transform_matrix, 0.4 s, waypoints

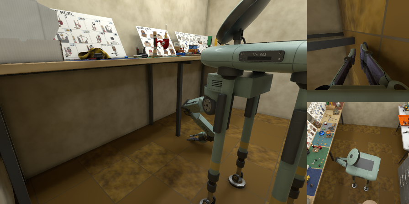R 616 -294 43, 91 16 -39, -39 -3 -92, 12. Base. Camera -223 732 802, 78 -55 -30, -58 -81 -2
matrix: 0.161 -0.388 0.908 0.616 -0.986 -0.029 0.163 -0.294 -0.037 -0.921 -0.387 0.043; gripper: 0.012
base: 0.000 0.000 0.000

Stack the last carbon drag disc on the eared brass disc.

matrix: 0.174 -0.336 0.926 0.614 -0.985 -0.059 0.164 -0.295 -0.001 -0.940 -0.341 0.035
